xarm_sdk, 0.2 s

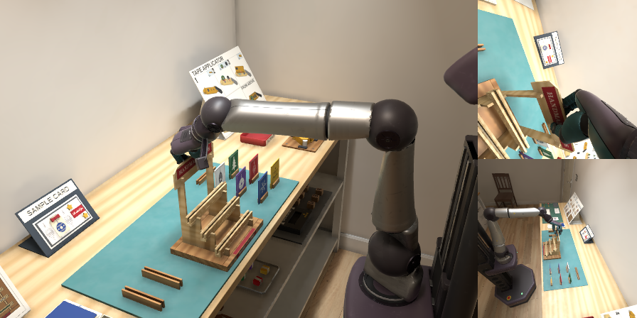R 569 -61 233, -3 -56 -83, 100 3 -5, 1, tips 14 38 124, 23 57 125, 6 52 125, -10 42 58, -22 41 53. Base. Camera 160 902 796, 25 -84 -47, -96 -27 -2
arm.set_servo_cartesian([568.5, -60.9, 232.6, -176.3, 34.1, 94.0])
arm.set_gripper_position(11)
arm.move_thumb(13.9, 38.1, 123.6)
arm.move_index(23.4, 56.6, 125.2)
arm.move_middle(5.8, 52.2, 125.2)
arm.move_ring(-10.1, 41.7, 58.4)
arm.move_little(-21.8, 40.9, 53.1)
base.move(0.0, 0.0, 0.0)

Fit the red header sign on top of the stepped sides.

arm.set_servo_cartesian([568.4, -61.0, 231.9, -176.3, 34.1, 94.0])
arm.set_gripper_position(45)
arm.move_thumb(14.0, 35.1, 123.6)
arm.move_index(23.4, 60.1, 125.2)
arm.move_middle(5.8, 55.2, 125.3)
arm.move_ring(-10.3, 42.2, 57.8)
arm.move_little(-21.4, 41.0, 53.2)
